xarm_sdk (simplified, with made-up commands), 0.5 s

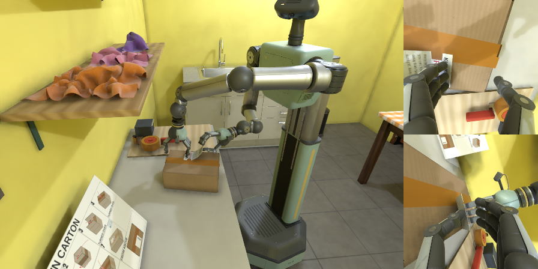R 497 -21 167, 98 3 -21, 21 -33 92, 18, tips 0 -19 145, 23 17 146, 0 17 147, -23 17 146. L 622 -81 127, 8 -4 -100, 91 -40 8, 87, tips 0 55 145, 23 -51 147, 0 -50 147, -23 -51 147. Base. Camera 870 863 786, -33 -80 -50, -92 38 -1
right.set_servo_cartesian([497.1, -21.5, 166.6, 103.2, -19.2, 87.5])
right.set_gripper_position(123)
right.move_thumb(0.0, -18.7, 144.9)
right.move_index(23.0, 16.9, 146.3)
right.move_middle(0.0, 17.2, 146.9)
right.move_ring(-23.0, 17.2, 146.4)
left.set_servo_cartesian([622.2, -81.1, 127.1, 175.2, 0.3, 66.5])
left.set_gripper_position(588)
left.move_thumb(0.0, 54.7, 144.9)
left.move_index(23.0, -51.3, 146.8)
left.move_middle(0.0, -50.2, 146.9)
left.move_ring(-23.0, -51.4, 146.8)
base.move(0.0, 0.0, 0.0)

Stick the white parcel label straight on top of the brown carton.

right.set_servo_cartesian([486.7, -15.7, 166.7, 103.2, -19.2, 87.5])
right.set_gripper_position(124)
right.move_thumb(0.0, -18.6, 144.9)
right.move_index(23.0, 17.0, 146.2)
right.move_middle(0.0, 17.3, 146.9)
right.move_ring(-23.0, 17.4, 146.4)
left.set_servo_cartesian([620.5, -81.2, 119.7, 174.3, 0.3, 66.5])
left.set_gripper_position(648)
left.move_thumb(0.0, 54.1, 144.8)
left.move_index(23.0, -56.1, 146.8)
left.move_middle(0.0, -59.3, 145.9)
left.move_ring(-23.0, -56.7, 146.9)
base.move(-0.1, 0.0, 0.0)
